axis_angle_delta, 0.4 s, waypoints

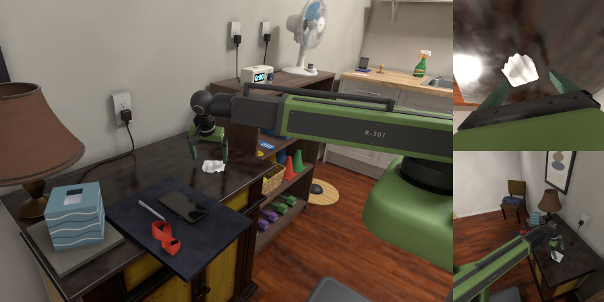R 678 154 880, 20 -35 -92, 87 49 0, 103. Camera 57 806 1358, 57 -69 -45, -75 -66 4

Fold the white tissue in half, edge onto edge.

position: -0.6 0.2 0.0; rotation: 0.00 0.03 1.00 4.0
